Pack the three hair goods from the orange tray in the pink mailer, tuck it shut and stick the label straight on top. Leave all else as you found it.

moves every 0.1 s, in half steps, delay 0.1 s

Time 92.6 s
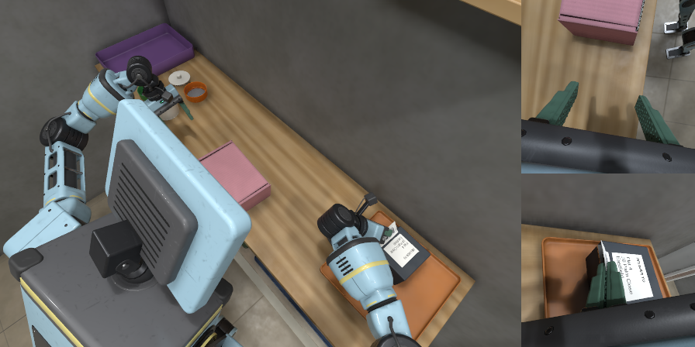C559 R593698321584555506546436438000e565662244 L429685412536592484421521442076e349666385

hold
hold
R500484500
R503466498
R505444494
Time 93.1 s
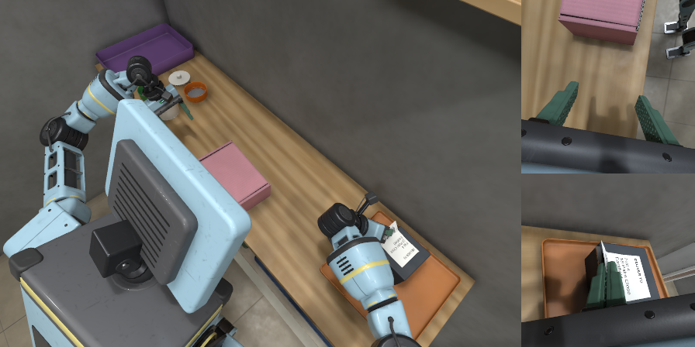C559 R593695321584554506546436439000e565660243 L429685412536592484421521442076e349666385

R503428493500500500500
R496412498500498500500
R484406509500492500500e491456501
R452428526499480498500
R420462542499468498500
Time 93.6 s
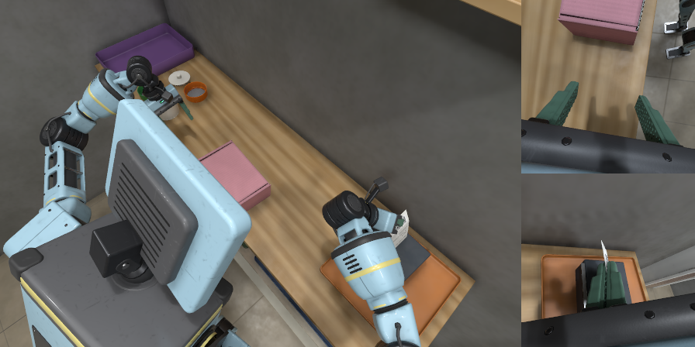C559 R589674323583554512550436442000e563652242 L429685412536592484421521442076e349666385

R402490552500462500500
R400502553500462500500
R397506555500460500500e495492528
R397506555500460500500e493490532 L502500499500500500460
R394504555500460500500e493488532 L514500495498500501460
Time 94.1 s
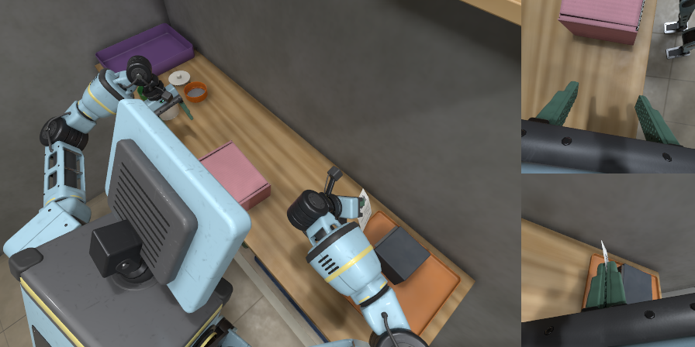C559 R562673337574554541567435464000e562649249 L429685412536592484421521442069e349666385

R395506552500460500500e491490536 L529502489497498502460
R396504551501460502500 L549502480495498503460
R395506552500460503500 L564502472493498505460
R393506553498458501500 L571502469492496503500
R395506552500458500500e482496547 L571502469492496503500
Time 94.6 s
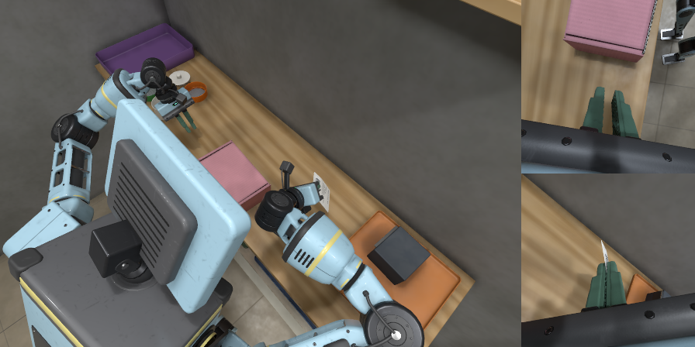C559 R530675352551555567576436494000e558648261 L444686406534592479422515439000e360666388

R394504550500460500500e481490545 L571502469492496503500
R394504550500460500500e480496548 L571500469493498505500
R394504550501460502500e477500551 L571500469493498505500
R393506549501458502500e474502550 L572502471492496503500
R391504547500458500500 L570502470492496503500
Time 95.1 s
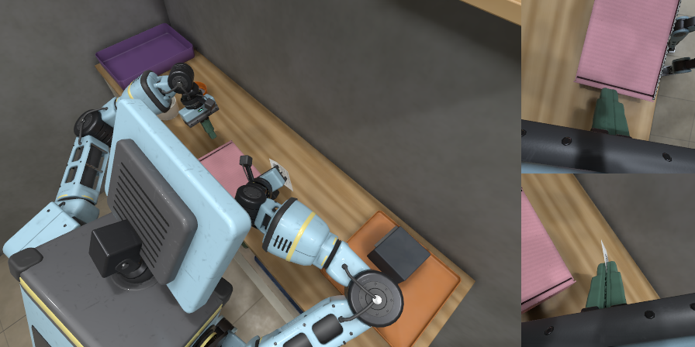C559 R504676364526554580574436520000e552647274 L461686399531592474423508436000e377664390

R391504547500460500500 L571500469492498503500
R396504547500460500500 L570500470493498505500
R402504542500462500500e467508547 L568502472493496505500
R424504531501470502500e476502532 L555502478
R449502521501482502500 L537502483496498501500
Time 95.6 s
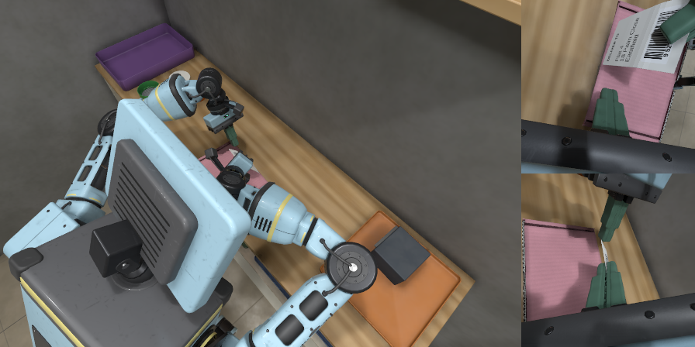C559 R478677375498555584563436543000e543648287 L479687392528591469425501434000e395663388

R475500510500490500500 L520500491
hold
hold
R500500500
R500502500
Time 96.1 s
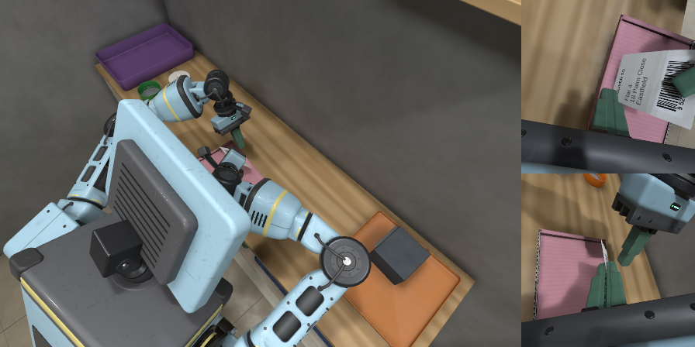C559 R475677376494555584561436546000e542649288 L482686391528590468425500434000e397663388

R500512500
R497526500 L500502497
R490534492 L501506492
R481538487 L502514482
R477536485 L503522469
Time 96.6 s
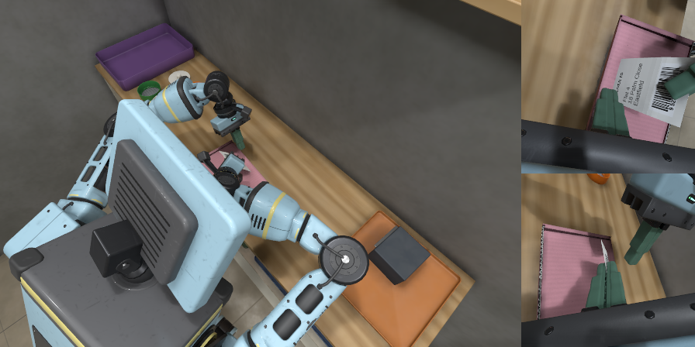C559 R472683375494555584561436546000e542652290 L482688389528590468425500434000e397664388

R476536483 L503530459
R480538485 L504534458
R485536489e495518511 L503538466
R490532492e497512507 L501540480
R494524495 L497542492
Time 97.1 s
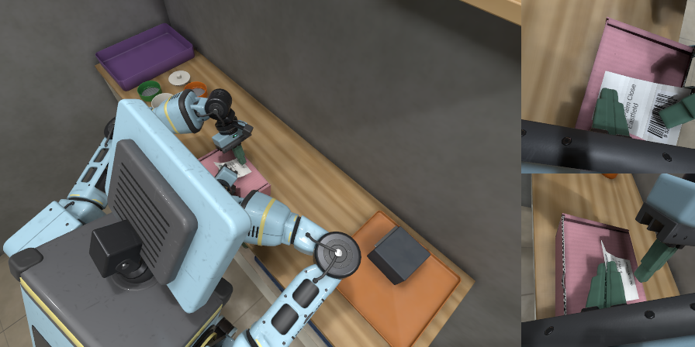C559 R468693372494554584561436546000e540657293 L483697380528591468425500434000e394669389

R496516498 L496534498
L499520498
L500516500
hold
hold
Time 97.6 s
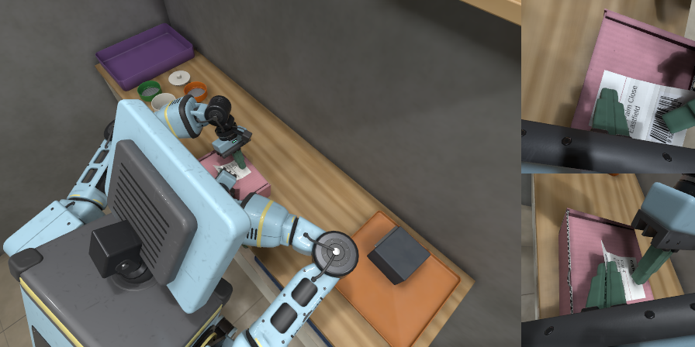C559 R467695371495555584561436546000e540659294 L483700380529590468425501434000e393671389

R500498500501500502512 L500514500
R499498498 L500512500e500496500
R491492494
R484482487500500500538
R478472476
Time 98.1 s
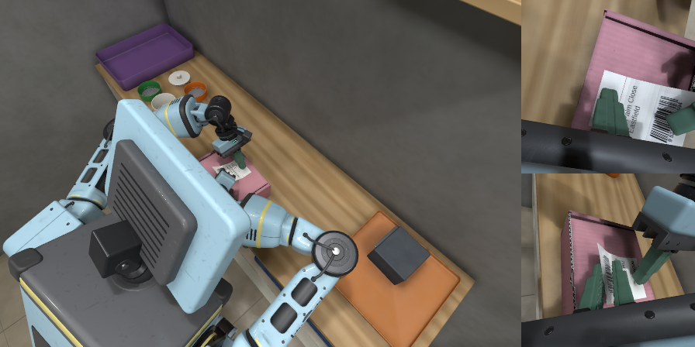C559 R465693370494554584562436546026e539658294 L483700380529590468425500434000e393670389

R485470469497504502500 L500510500
R525476463494510509500 L498496497
R569484459493516515500e550494443 L491486494
R595490455492520516500e565500422 L472486478
R597492454492520516500e562502415 L453498465
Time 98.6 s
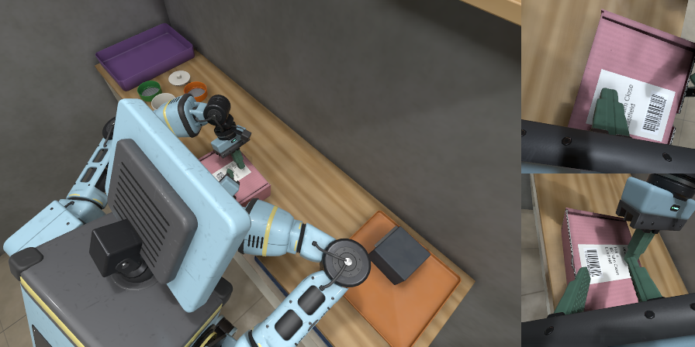C559 R478687358499558581573445541050e548655284 L479699376528591468425500434000e391669390

R595492455492520516500e554504410 L462514473
R597492456492520516500e549508407 L483524490
R599492457492520516500e542508404 L499518498
R598490455492520516500e536506401 L502510499
R592494457492520516500e528512407 L500500500
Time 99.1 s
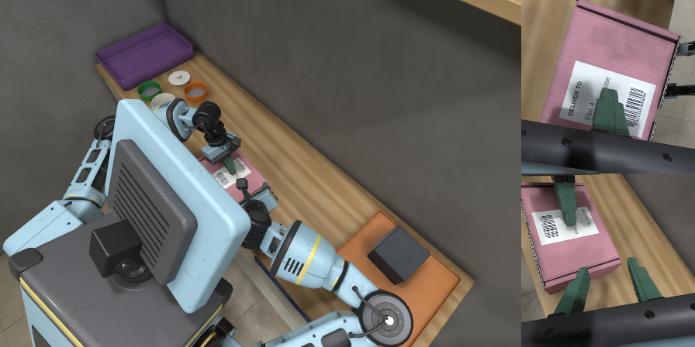C559 R502685347504564577586458531050e561657259 L475701374529590468425501434000e385671390

R586492462492518513500e521510415 L498488497
R567496470492514510500e513508435 L478478483
R544496479496510508500e506504457 L459478470
R520498491 L460500474
L477516485
